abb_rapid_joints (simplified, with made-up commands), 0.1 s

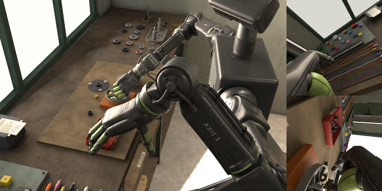R joints 63 72 -92 117 24 -17 -12, 489 -235 86, 75 -12 -65, 15 99 0, 13, tips 15 27 124, 15 67 126, 7 43 74, -10 41 66, -22 39 60. L joints 33 101 15 106 104 -97 19, 326 440 457, 0 0 -100, -100 0 0, 96, tips 15 12 123, 21 -106 124, 4 -106 125, -13 -107 122, -28 -104 102. Torso joints 398. Base. Camera 227 951 976, 9 -80 -59, -99 -12 1
T_ROB_R: MoveAbsJ [62.8,71.6,-91.6,117.4,24.2,-16.8,-12.5], v10, fine, tool0;
T_ROB_R: g_MoveTo 12.8;
T_ROB_R: Set_thumb [15.0,27.1,124.4];
T_ROB_R: Set_index [14.9,66.5,125.6];
T_ROB_R: Set_middle [6.7,43.3,73.6];
T_ROB_R: Set_ring [-9.8,40.7,66.1];
T_ROB_R: Set_little [-21.6,38.9,59.7];
T_ROB_L: MoveAbsJ [32.6,101.0,15.0,106.0,103.6,-96.9,18.7], v10, fine, tool0;
T_ROB_L: g_MoveTo 96.0;
T_ROB_L: Set_thumb [15.0,12.0,123.1];
T_ROB_L: Set_index [21.1,-105.6,124.2];
T_ROB_L: Set_middle [4.0,-106.2,125.3];
T_ROB_L: Set_ring [-12.6,-106.9,121.5];
T_ROB_L: Set_little [-28.1,-104.4,102.2];
Set_torso [397.9];
Set_base [0.0,0.0,0.0];

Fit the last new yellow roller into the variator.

T_ROB_R: MoveAbsJ [66.3,71.8,-92.9,119.1,27.9,-18.5,-14.4], v150, fine, tool0;
T_ROB_R: g_MoveTo 12.7;
T_ROB_R: Set_thumb [14.8,27.2,124.4];
T_ROB_R: Set_index [14.8,66.3,125.6];
T_ROB_R: Set_middle [6.6,43.4,73.8];
T_ROB_R: Set_ring [-9.8,40.7,66.2];
T_ROB_R: Set_little [-21.5,38.6,59.9];
Set_base [-0.1,-0.2,0.0];
